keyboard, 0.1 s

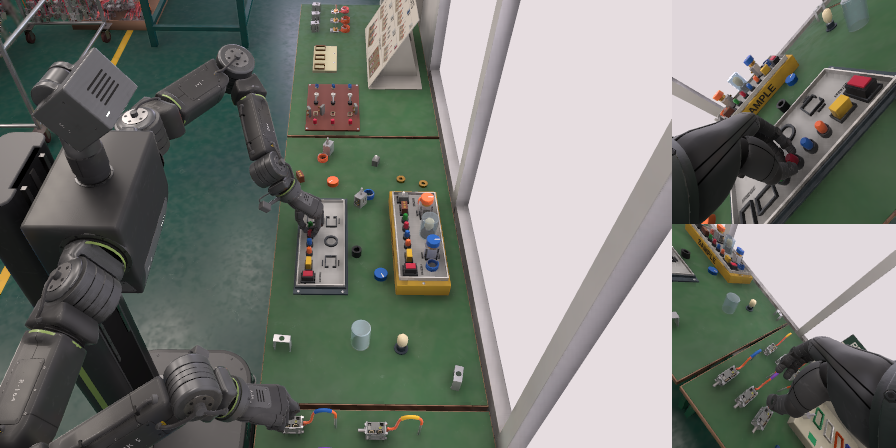R -102 900 397, 0 100 0, 97 0 24, 28, tips 12 19 104, 20 59 106, 5 60 105, -8 34 55, -18 33 50. L -58 1057 953, 0 100 0, -98 0 18, 3, tips 12 -29 105, 21 -49 106, 4 -40 103, -8 -36 47, -18 -35 43. Base. Camera 1090, 0 74 68, 100 -1 0

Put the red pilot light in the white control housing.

L> a1 r5 s1 z4 thumb 0 1 1 middle 0 -2 1
